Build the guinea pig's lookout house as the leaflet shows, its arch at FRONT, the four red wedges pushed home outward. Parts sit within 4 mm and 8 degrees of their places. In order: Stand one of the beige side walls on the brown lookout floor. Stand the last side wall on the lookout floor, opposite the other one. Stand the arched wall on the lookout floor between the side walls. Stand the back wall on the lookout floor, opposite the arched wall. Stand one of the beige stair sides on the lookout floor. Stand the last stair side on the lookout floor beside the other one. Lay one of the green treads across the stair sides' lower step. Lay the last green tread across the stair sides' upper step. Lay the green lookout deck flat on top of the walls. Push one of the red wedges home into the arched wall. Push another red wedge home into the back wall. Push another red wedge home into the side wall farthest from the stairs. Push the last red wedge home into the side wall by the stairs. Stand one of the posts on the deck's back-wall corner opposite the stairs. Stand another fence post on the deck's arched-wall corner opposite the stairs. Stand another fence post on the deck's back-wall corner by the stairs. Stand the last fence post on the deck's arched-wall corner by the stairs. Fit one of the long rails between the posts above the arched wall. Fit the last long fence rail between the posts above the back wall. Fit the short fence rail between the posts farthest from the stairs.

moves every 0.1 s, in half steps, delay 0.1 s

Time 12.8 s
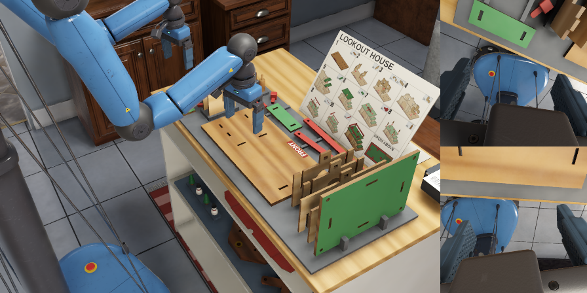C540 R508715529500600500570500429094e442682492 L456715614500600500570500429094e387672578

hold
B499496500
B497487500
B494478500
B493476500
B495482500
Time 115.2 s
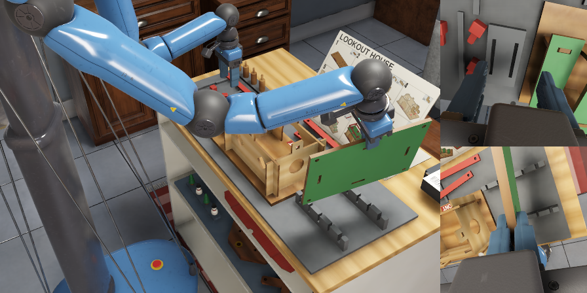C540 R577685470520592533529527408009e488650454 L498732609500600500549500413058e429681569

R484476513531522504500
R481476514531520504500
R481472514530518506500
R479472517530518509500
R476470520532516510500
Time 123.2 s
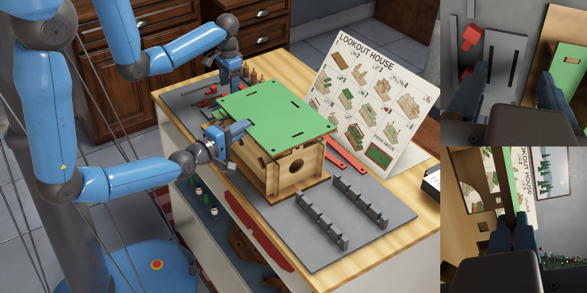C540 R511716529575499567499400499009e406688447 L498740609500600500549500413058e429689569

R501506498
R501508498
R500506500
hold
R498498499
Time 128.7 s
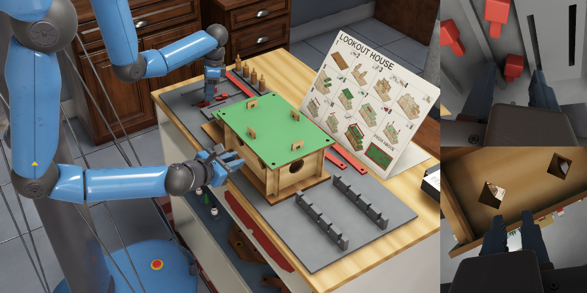C540 R504731510564536568434480573020e393685450 L479752617483598499509500400040e426689568

R500502486471492482500
R500502486470492484500
R502500487468492483500
R502502487469492481500
R500502486469490481500
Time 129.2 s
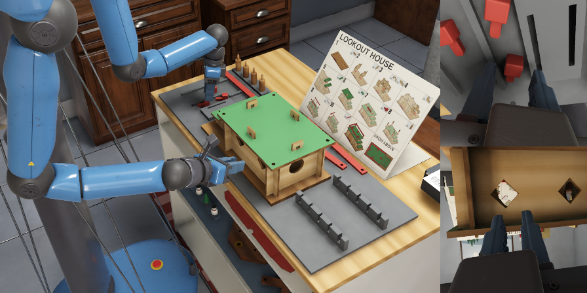C540 R504731506565544562428510569020e391684449 L479752617483598499509500400040e426689568

R500502486469490481500
R500502486471490482500
R500500486471488482500
R502500487471488482500
R502500487471488482500
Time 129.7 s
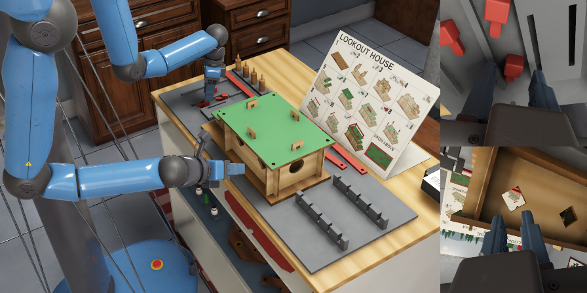C540 R504732502568549554427542554020e390683448 L479752617483598499509500400040e426689568

R502500487471486482500
R502500487471486482500
R501500488471484482500
R501500488472484484500
R501500488472484484500
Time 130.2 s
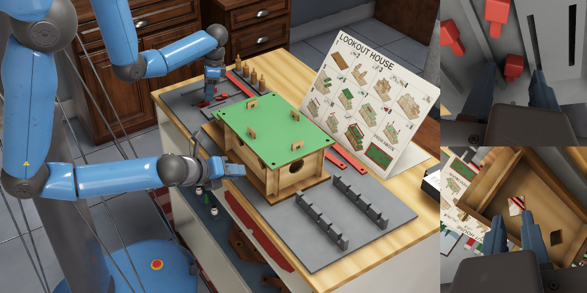C540 R504732498570552549432569525020e389683448 L479752617483598499509500400040e426689568

R501498488472482484500
R501498488474480485500
R501500488474480485500
R502500489473480486500
R502500489473478486500
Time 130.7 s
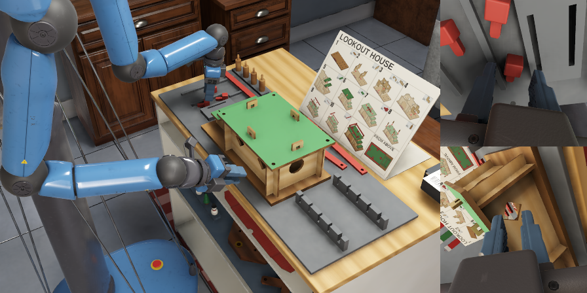C540 R505732495570553548441580497020e388683450 L479752617483598499509500400040e426689568

R502500489473478486500
R501500491475478487500
R501498491476476489500
R501498491476476489500
R502498489474476489500
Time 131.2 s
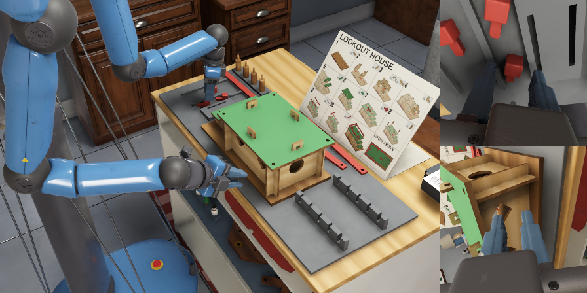C540 R505732493567557549456582465020e389683453 L479752617483598499509500400040e426689568

R501500491475474490500
R501500491477474491500
R501500491476474493500
R501500491474474492500
R501500491474474492500
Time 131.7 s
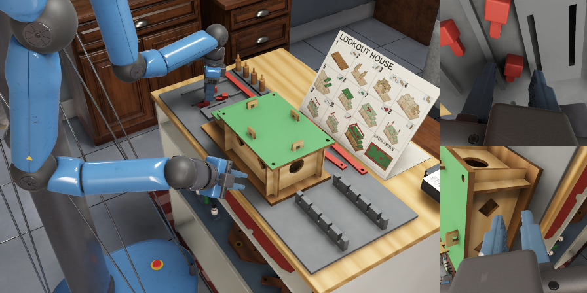C540 R506732490559563550478573435020e392685455 L479752617483598499509500400040e426689568

R501500491476474493500
R501500491476474493500
R501500491476474493500
R501500491476474493500
R501500491478474492500
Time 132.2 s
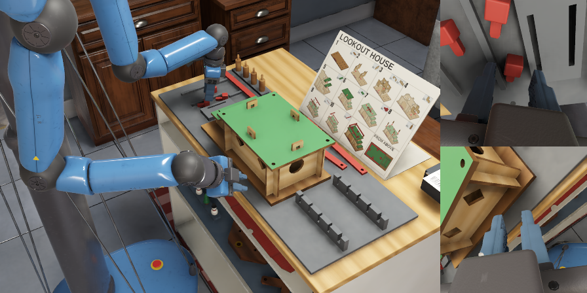C540 R506732487552571548503555416020e396686456 L479752617483598499509500400040e426689568

R502500494488484496500
hold
hold
hold
hold
R499500494488488496500
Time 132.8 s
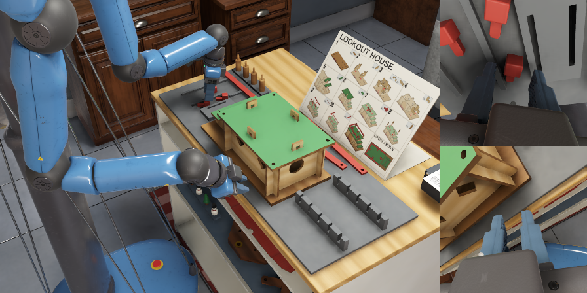C540 R506732486548574547515546413020e398686456 L479752617483598499509500400040e426689568

R501500491478476492500
R501498491476474493500
R502498489476474493500
R502498489476474493500
R502500489476474493500
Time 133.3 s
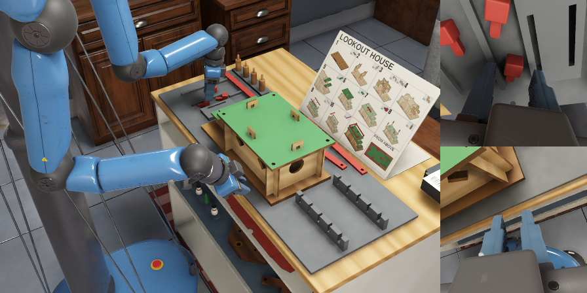C540 R506732484544579543531531410020e401687456 L479752617483598499509500400040e426689568

R502500489476472493500
R502500489476472493500
R502500489477474491500
R501498488477474491500
R501498488476474493500
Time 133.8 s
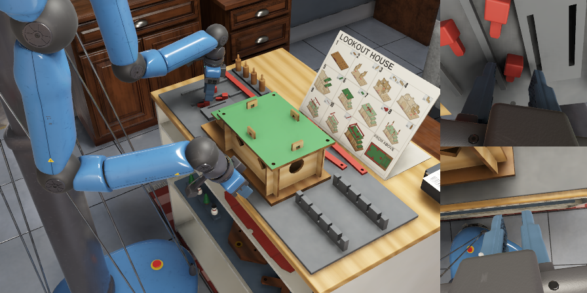C540 R507732481540585535556507418020e404688456 L479752617483598499509500400040e426689568

R504498488476474493500
R505498489476474493500
R505498489476474493500
R502498489476472493500
R502498489476472493500
